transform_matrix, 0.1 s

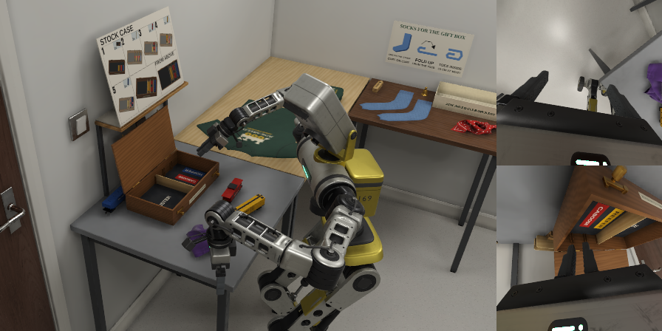R 422 -410 107, 71 4 -70, -5 100 0, 14. L 424 315 161, 0 0 -100, 0 -100 0, 110. Base. Camera 548 1336 1199, -15 -82 -55, -99 14 6
right matrix: -0.701 -0.054 0.711 0.422 -0.039 0.999 0.037 -0.410 -0.712 -0.002 -0.702 0.107; gripper: 0.014
left matrix: 1.000 0.001 0.000 0.424 0.001 -1.000 -0.001 0.315 0.000 0.001 -1.000 0.161; gripper: 0.110
base: 0.000 0.000 0.000

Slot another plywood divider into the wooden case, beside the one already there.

right matrix: -0.689 -0.192 0.699 0.414 -0.136 0.981 0.136 -0.441 -0.712 -0.002 -0.702 0.110
left matrix: 1.000 0.001 0.000 0.424 0.001 -1.000 0.000 0.315 0.000 0.000 -1.000 0.161
